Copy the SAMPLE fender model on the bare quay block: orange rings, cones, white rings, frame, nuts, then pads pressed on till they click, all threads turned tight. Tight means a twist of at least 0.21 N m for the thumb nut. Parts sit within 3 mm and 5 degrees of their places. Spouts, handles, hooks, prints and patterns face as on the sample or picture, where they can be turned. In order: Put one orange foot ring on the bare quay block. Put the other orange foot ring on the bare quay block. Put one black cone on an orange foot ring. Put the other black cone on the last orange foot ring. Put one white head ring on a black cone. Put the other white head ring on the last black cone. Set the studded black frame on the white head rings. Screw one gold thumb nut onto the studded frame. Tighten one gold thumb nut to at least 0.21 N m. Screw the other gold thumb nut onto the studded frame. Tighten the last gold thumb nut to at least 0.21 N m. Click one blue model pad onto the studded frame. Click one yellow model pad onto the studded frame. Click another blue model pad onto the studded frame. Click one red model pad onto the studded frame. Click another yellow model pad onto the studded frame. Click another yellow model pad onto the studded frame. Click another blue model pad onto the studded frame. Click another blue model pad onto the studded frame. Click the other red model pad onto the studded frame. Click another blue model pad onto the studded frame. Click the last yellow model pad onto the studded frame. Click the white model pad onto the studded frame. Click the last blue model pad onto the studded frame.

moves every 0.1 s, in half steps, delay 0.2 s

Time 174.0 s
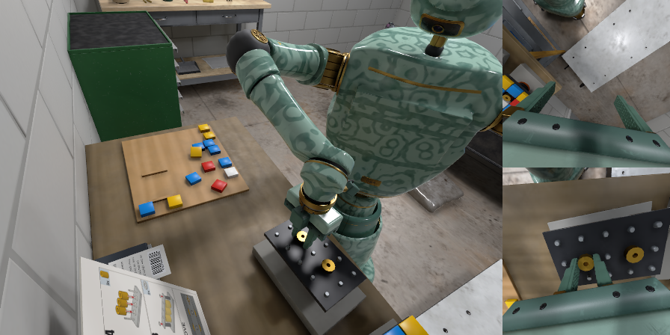C541 R537631337500600500532500405027e502546393 L652595287500600499592500460110e707566327

R500498502500604502500
R498498502500566502500
hold
hold
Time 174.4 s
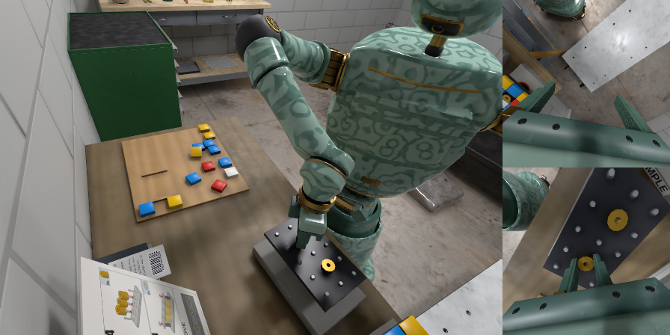C541 R537631338500600500465500406027e506539392 L652595287500600500592500460110e707566327

hold
R498498500500454500513
R498498500500410500500e481522506
R500500500500392500500
